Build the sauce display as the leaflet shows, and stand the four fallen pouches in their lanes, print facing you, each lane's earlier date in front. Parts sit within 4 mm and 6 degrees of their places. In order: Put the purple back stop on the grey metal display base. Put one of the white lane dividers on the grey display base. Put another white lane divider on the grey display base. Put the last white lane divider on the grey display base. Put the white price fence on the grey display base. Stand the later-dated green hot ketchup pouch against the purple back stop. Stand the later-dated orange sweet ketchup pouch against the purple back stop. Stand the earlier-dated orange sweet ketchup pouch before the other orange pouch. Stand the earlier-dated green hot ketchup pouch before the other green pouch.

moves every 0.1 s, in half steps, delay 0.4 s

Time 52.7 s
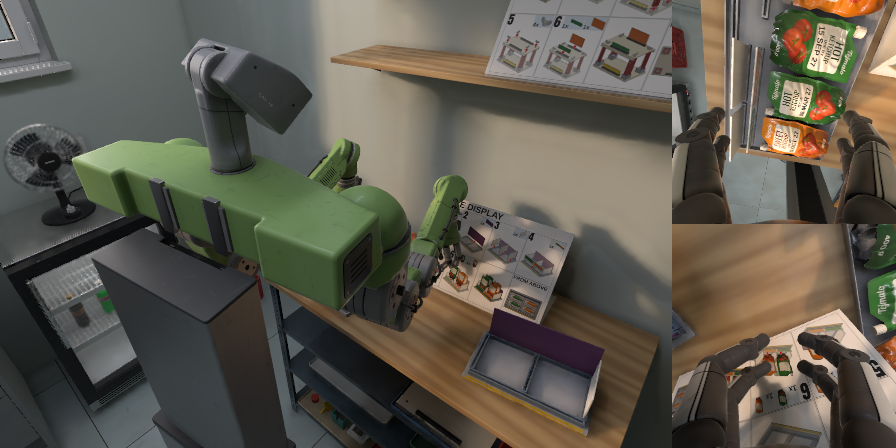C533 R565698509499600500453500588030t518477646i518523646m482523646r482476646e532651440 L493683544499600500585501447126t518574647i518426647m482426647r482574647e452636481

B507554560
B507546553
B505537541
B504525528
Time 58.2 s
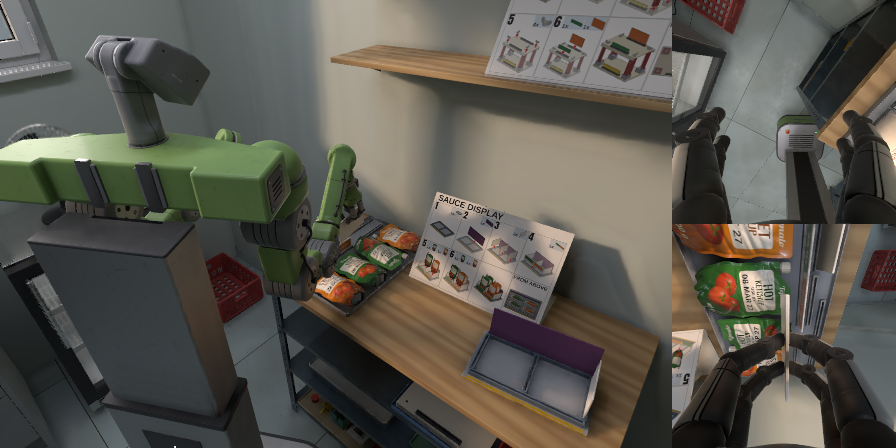C533 R503680544508596526425489565000t519496646i518509646m482509645r482495645e477662470 L402684576500600500597500478126t518574647i518426647m482426647r482574647e382636503

R588496392493498490500
R588498394491498489500
R588498394491500489500
R590498393491500489500
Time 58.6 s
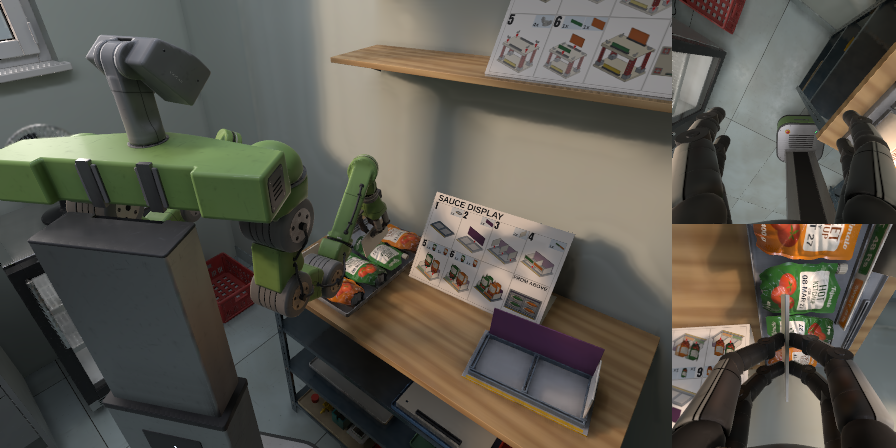C533 R522679523515595526424494564000t519496646i518509646m482509645r482495645e480665455 L402684576500600500598500478126t518574647i518426647m482426647r482574647e382636503

R588498394490500491500
R588498392488500491500
R588498392488500491500
R588496392488500491500
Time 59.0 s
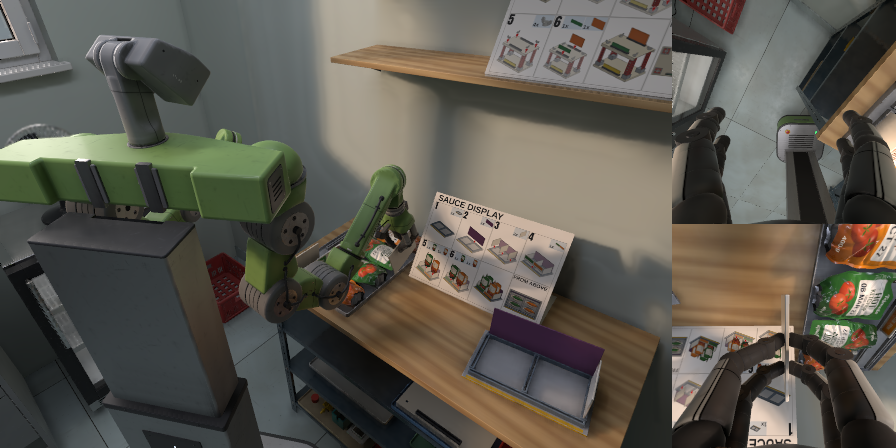C533 R540679501521595522423502564000t519496646i518509646m482509645r482495645e482665445 L402684576500600500597500478126t518574647i518426647m482426647r482574647e382636503

R588496392488500493500
R588496392488500495500
R588496392486500495500
R588494394488498497500
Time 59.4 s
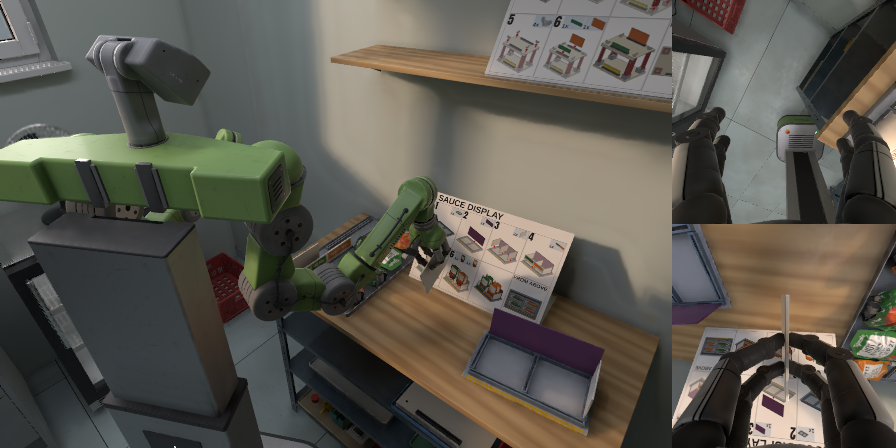C533 R559678479526595516423510563000t519496646i518509646m482509645r482495645e487663440 L402684576500600500597500478126t518574647i518426647m482426647r482574647e382636503

R588496394488498499500
R588496392490498503500
R588502392490500507500
R585514396491498516500
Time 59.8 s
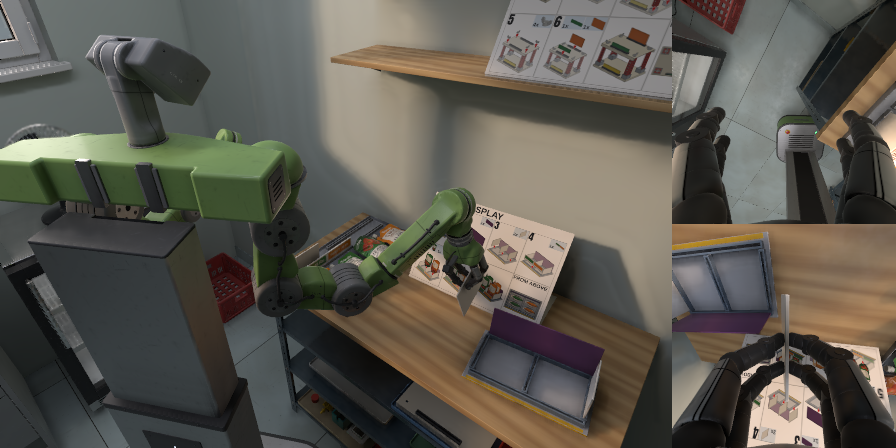C533 R578678458528596509423517561000t519496646i518509646m482509645r482495645e496660436 L403684576500600500597500478126t518574647i518426647m482426647r482574647e382636503

R581534402493498522500
R566560421495500526500
R545578444497500526500
R522574471499500518500
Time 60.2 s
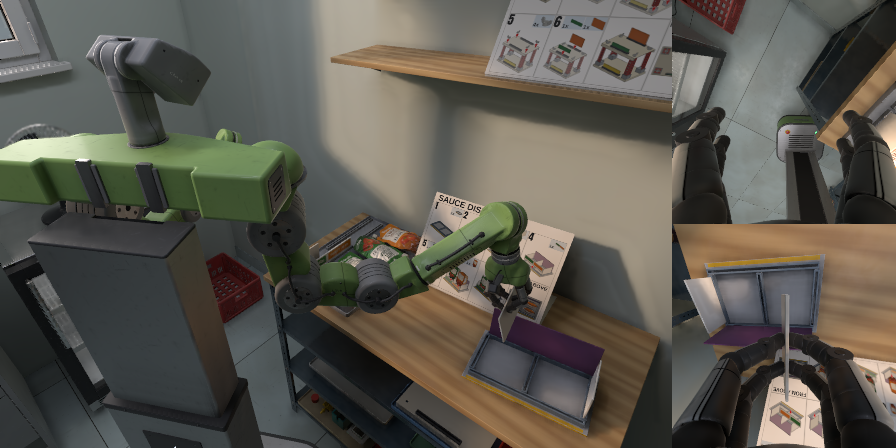C533 R597679436523597502421517559000t519496646i518509646m482509645r482495645e511653430 L403684576500600500597500478126t518574647i518426647m482426647r482574647e382636503

R505556488501500510500
R496530498
hold
hold
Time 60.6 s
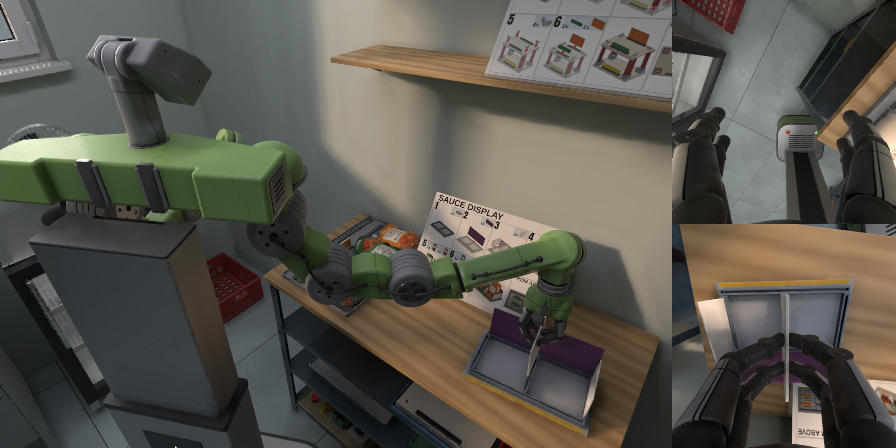C533 R609692422502600500418502558000t519496646i518509646m482509645r482495645e530643424 L403684576500600500597500478126t518574647i518426647m482426647r482574647e382636503

hold
R498500498t500524485m500469481r500530481
hold
hold
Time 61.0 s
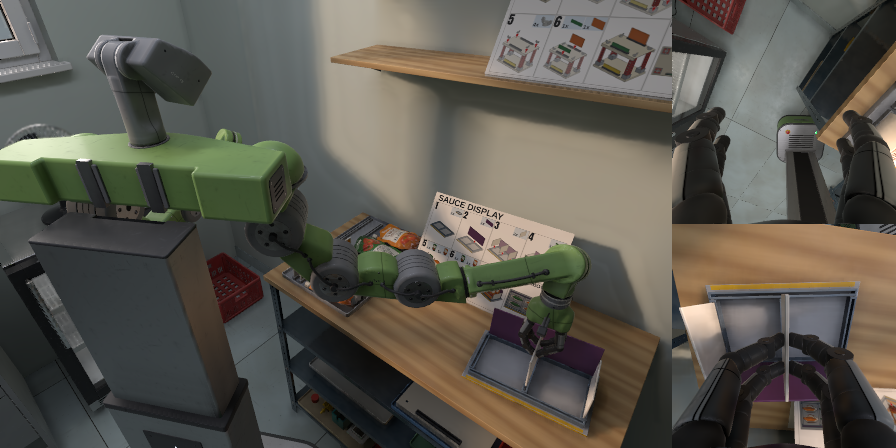C533 R609698421500600500418500558000t519496646i518509646m482509645r482495645e532643423 L402684576500600500597500478126t518574647i518426647m482426647r482574647e382636503

hold
hold
hold
R496498500
hold
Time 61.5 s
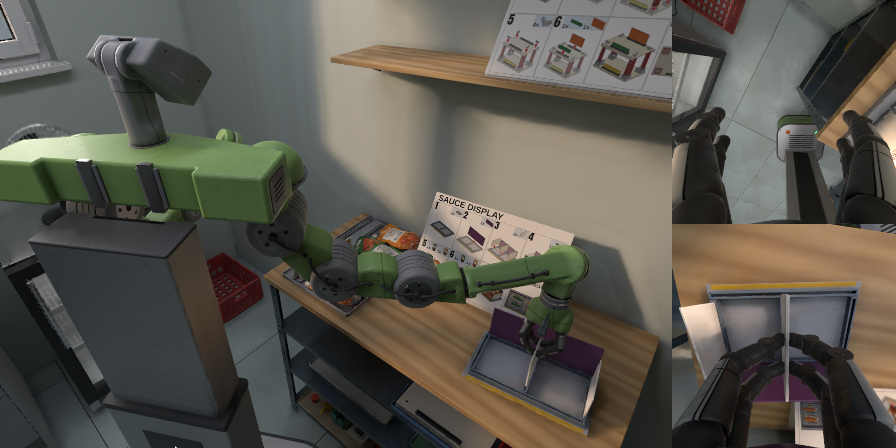C533 R609698421500600500418500558000t519496646i518509646m482509645r482495645e532643423 L403684576500600500597500478126t518574647i518426647m482426647r482574647e382636503

R496498500
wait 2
R496500502498500494500
R496502502499500490500
R496506504501500486500
R496504502501498484500
R494506502501498486500
